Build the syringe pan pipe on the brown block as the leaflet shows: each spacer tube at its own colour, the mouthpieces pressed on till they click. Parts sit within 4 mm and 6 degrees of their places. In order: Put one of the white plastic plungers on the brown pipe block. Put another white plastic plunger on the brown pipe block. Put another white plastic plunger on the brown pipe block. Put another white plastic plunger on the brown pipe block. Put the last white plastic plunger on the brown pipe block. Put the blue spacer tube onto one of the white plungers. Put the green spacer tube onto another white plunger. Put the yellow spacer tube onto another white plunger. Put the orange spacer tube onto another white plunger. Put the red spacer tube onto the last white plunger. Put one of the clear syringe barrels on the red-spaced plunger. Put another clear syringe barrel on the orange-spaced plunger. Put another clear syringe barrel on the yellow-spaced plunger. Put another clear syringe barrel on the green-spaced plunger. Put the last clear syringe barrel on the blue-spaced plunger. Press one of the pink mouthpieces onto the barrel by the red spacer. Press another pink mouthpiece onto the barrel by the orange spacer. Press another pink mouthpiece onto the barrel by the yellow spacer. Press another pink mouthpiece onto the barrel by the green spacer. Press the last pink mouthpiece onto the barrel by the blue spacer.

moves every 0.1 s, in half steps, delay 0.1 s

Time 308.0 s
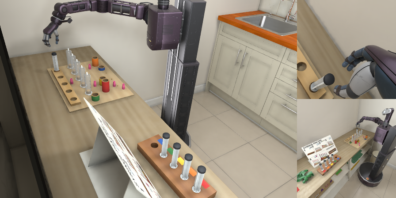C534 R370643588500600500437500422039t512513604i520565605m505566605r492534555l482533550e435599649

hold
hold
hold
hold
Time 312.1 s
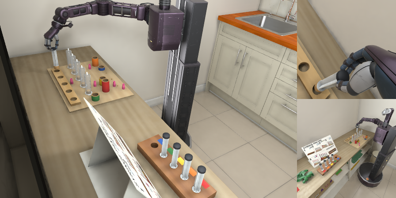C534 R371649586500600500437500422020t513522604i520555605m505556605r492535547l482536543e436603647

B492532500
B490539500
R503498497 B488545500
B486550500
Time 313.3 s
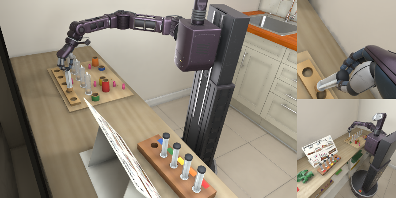C534 R408649523500600500437500422020t513522604i520555605m505556605r492535547l482536543e471603588

B483562500
B484559500
B485555500
B487549500
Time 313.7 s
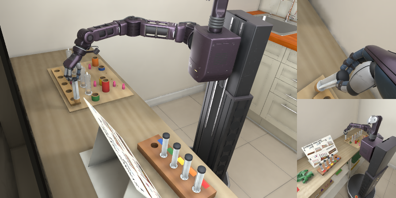C534 R423649499500600500437500422020t513522604i520555605m505556605r492535547l482536543e486603564

B489543500
B490537500
B492530500
B494522500
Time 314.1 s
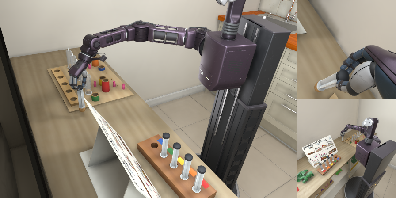C534 R433649482500600500437500422020t513522604i520555605m505556605r492535547l482536543e498603544

B496514500
hold
hold
hold
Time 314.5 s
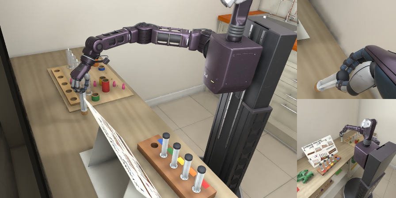C534 R435649478500600500437500422020t513522604i520555605m505556605r492535547l482536543e500603540

hold
hold
R518496490
R533498480
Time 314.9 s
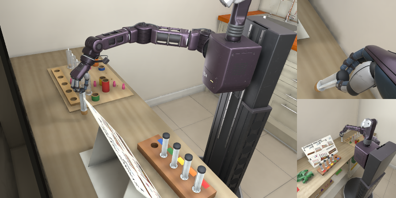C534 R436649478500600500437500422020t513522604i520555605m505556605r492535547l482536543e500603541

R553496469500498500500
R570494458
R586496449500498500500
R596496443500498500500
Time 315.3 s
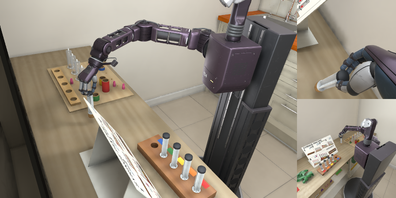C534 R447648472499600500438500422020t513522604i520555605m505556605r492535547l482536543e500601544

R600496441e500478494
R598496442499498498500e500476487
R600496441499496498500
R598496442
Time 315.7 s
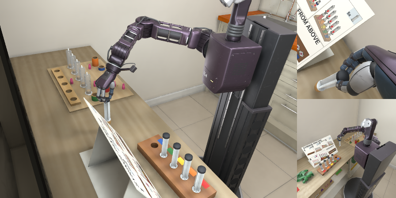C534 R467648460499600500439499421020t513522604i520555605m505556605r492535547l482536543e500597544

R598496440
R596496441500498500500
R598496442
R598496442502496499500e500486439
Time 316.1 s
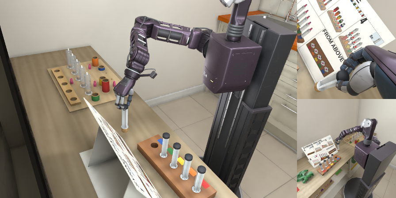C534 R487647448499600500440499420020t513522604i520555605m505556605r492535547l482536543e500595536

R598496442e503482431
R596496443499498498500
R588496448499498498500
R575498454
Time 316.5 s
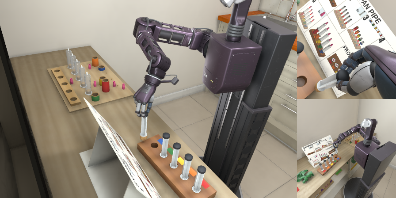C534 R507646437500600500442500419020t513522604i520555605m505556605r492535547l482536543e500592522

R554498468500498500500
R537498478t502517495r499501500
R519498489
hold
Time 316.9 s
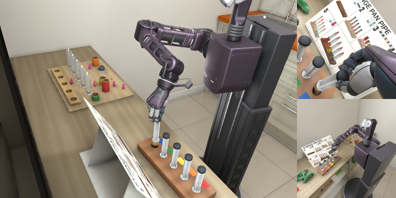C534 R517646430500600500443500418020t513522604i520555605m505556605r491536547l482536543e502592511

hold
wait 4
R500502500
hold
R502500499
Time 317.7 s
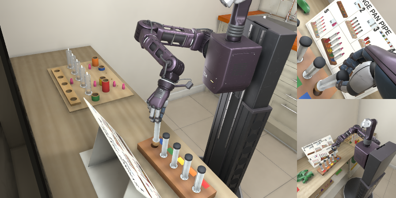C534 R517646431500600500443500418020t513522604i520555605m505556605r491536547l481536543e502592511

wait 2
R501506504501502502500
R501514508503502503500
R501518510503502501500
R502516506501502502500
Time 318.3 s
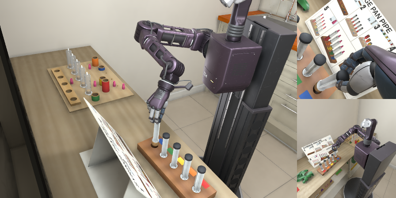C534 R517648432499600501442501419020t513522604i520555605m505556605r491536547l481536543e502592511

R501516502
R502514499
R502508499
hold
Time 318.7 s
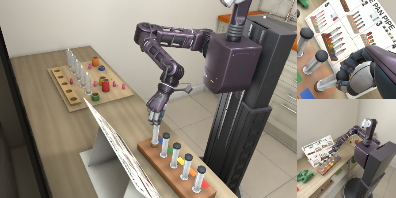C534 R517651432498600501441500419020t513522604i520555605m505556605r491536547l481536543e502594511

R502500499
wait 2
R502510499
R502520499
R501524497
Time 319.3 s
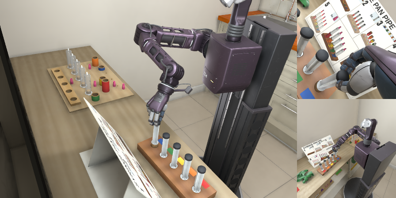C534 R517652432499600501441500419020t513522604i520555605m505556605r491536547l481536543e502595511

R501520497e501504496
R502514499e501504496
Re500502500
hold
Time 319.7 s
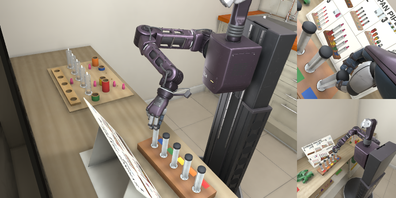C534 R517657432498600501441500419020t513522604i520555605m505556605r491536547l481536543e501597511

hold
hold
R502498499t501509498i499496499m500495498
Rt500501500i500499500m500499500
R502496499t500498500i500502500m500502500
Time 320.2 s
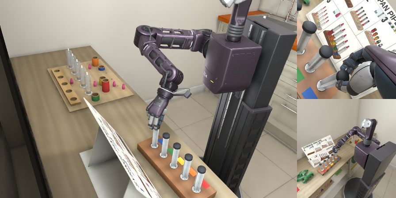C534 R517657432499600501441500419021t513522604i520555605m505556605r491536547l481536543e501597511

R502494499t500496500i500504500m500504500
R502482499t500492500i500509500m500509500r500500501l500500501
R501468502500502500500t500498500i500503500m500502500r500500503l500500502
R493462522498508501500t500490500i500512500m500511500r500498505l500499503
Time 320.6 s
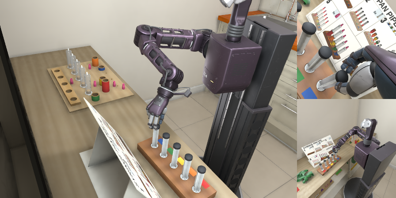C534 R517655432499600501441500419030t513517604i520560605m505561605r491536547l481536543e502596511

R482468546496516501500r500499503l501498505e495472546
R471486574494526502500r501498503l501499503e497462563
R462504592492534503500r501499503e501454574
R461512599492538501500l500500501e506460576
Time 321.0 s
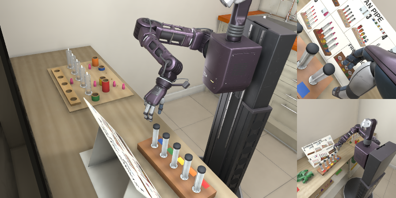C534 R513649441498600499432497426050t513508604i520571605m505571606r491534552l482534548e501590520

R459512601492538501500r500500502e507476580
R459512601492538503500l500499502e509484580
R459514601492538503500e512488583
R461514601492538503500e515502584
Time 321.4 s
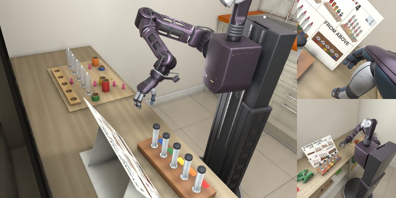C534 R504652462495600493415492448052t513507604i520571605m505572605r492534555l482534549e502584537

R461514601492538503500e516518594
R459514601491538503500e523526596
R459514601491538503500e531528593
R461514601492538503500e536528591
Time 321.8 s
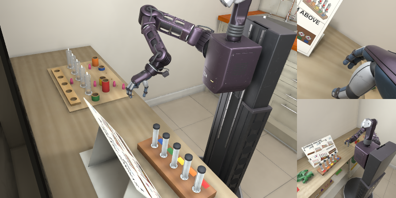C534 R494655486491599487404488477052t513507604i520571605m505572605r492534555l482533550e507589561

R461514599492538503500
R461514599492538503500
R459514601492538503500
R459512601492538503500
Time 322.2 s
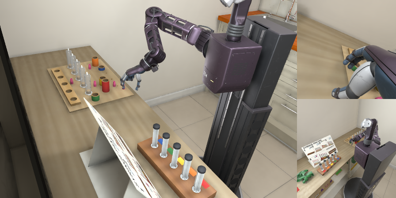C534 R486658504486598484401486501052t513507604i520571605m505572605r492534555l482533550e514594575

R461512599492538503500
R460514597491538503500
R460514597491536503500
R461512599492536503500
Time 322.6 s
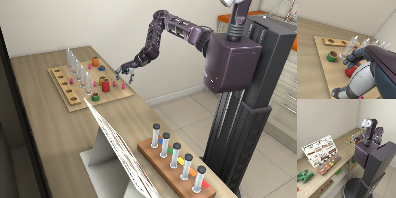C534 R476661528479596482406485532052t513507604i520571605m505572605r492534555l482533550e529602591

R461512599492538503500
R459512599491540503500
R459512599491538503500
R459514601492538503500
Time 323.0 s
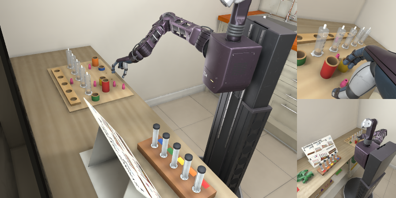C534 R468663547473595482417487554052t513507604i520571605m505572605r492534555l482533550e535604596

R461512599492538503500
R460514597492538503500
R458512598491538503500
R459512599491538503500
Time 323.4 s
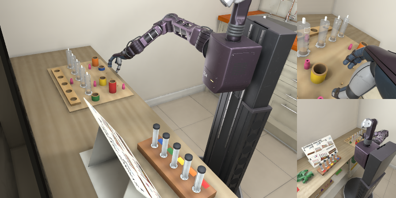C534 R457667571467593484437491577052t513507604i520571605m505572605r492534555l482533550e539606597

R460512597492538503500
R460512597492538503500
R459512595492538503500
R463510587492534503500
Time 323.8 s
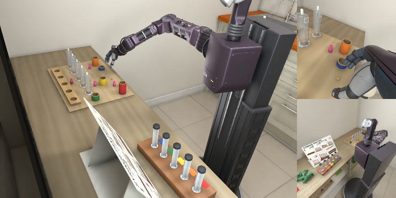C534 R450669589462592487458495590052t513507604i520571605m505572605r492534555l482533550e536607596

R468508573494528502500
R477506555496522501500
R484502533499514503500
R492500513499508503500
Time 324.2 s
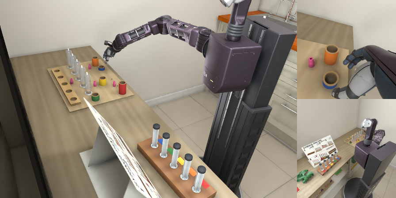C534 R443671606459591491478500597052t513507604i520571605m505572605r492534555l482533550e530608592

hold
R501498497
hold
hold
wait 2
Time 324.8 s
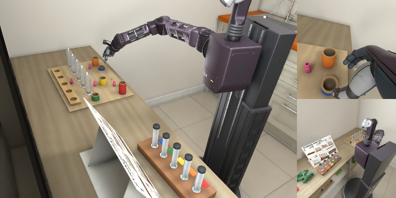C534 R441672608458590492481500598052t513507604i520571605m505572605r492534555l482533550e529608591

hold
R501496497
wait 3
R496512495t500504500i499498500m500498500e486496490
R487526494t500510499i499495500m500495499r500500499l500500499e476502479
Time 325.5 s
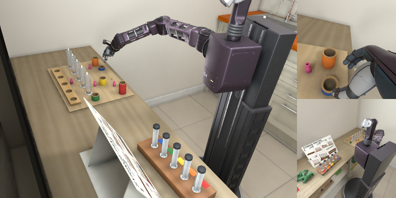C534 R441671608458590492481500598052t513507604i520571605m505572605r492534555l482533550e529608591

R480538490t500504500i500497500m500498499r499500500l501500500e467518471
R479548488t500498500i500501500m501500500r500500501e463528466
R484548491i500502500m500501500r500500501l500500501
R494540496t500504500i500495500m500496500
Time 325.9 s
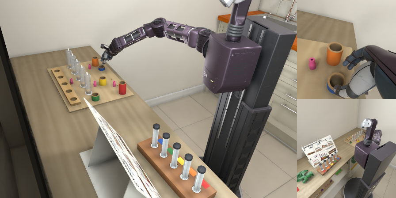C534 R437680606458590492481500598045t513511604i520569605m506569605r492534555l482533550e521612584

R499526498t500505500i500495500m500495500
R502514499i500495500
Rt500504500i500495500m500496500
Rt500499500i500501500m500496500
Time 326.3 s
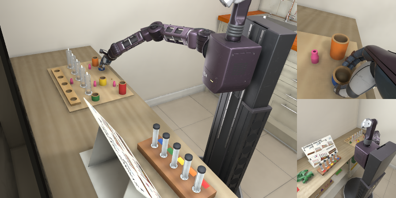C534 R436685606458590492481500598038t513514604i520565605m505565605r492534556l482533550e520614582

Rt500502500i500499500m500499500
Rt500510498i499496499m500497499r500500498l500500498
Rt501517497i499492499m500495499l501500498
R503490497t500511498i500495499m500497499r500500497
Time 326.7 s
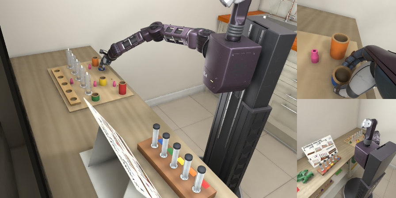C534 R436686606458590492481500598037t513515604i520564605m505564605r492534555l482533550e520614582

R503476497t500511498i500494499m500495499l501500498
R505454490500498500500r500500498
R511434477500496500500r500500498l500500498
R524434453500488500500t501510498r500500498l500500498
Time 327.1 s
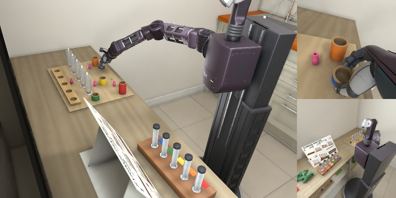C534 R437681605458590492480500598035t513516604i520564605m506564605r492534552l483533547e521612584

R535450426500478500500t501512498i499493499m499494498r500500498
R543468406500470500500t502514497m499493498r500500498l500500498
R547478399500468500500t502516497i499492499r500501498
R548482396500470500500l500501498e529492522
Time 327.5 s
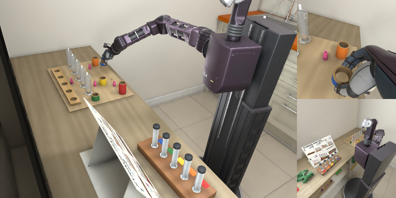C534 R444670589460590485465499594034t513516604i520564605m505563605r492533549l482533545e532607593

R546484397499470498500t501518496i499490498m500491498r500501499e520494514
R546486397499470498500r499501499e515496512
R546488397497470499500e509500507
R546486397497470499500e503498503
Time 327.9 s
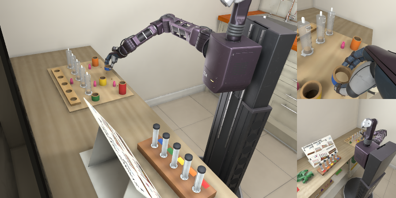C534 R453667570463591479448499586034t513517604i520563605m505563605r492535548l482534543e535606595

R547486394500468500500e496496499
R547486394500468500500m500492498r500501499l500501500e491496493
R548486396499470498500e485494488
R544486397499470498500e475494483
